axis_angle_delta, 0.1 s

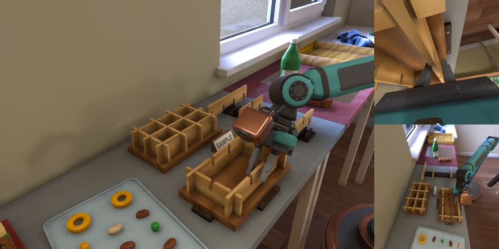R 294 653 1025, -11 57 -81, -98 -18 0, 27. Camera -42 1106 1488, 70 -51 -50, -60 -80 -4

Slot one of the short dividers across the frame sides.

position: 0.0 0.0 1.3
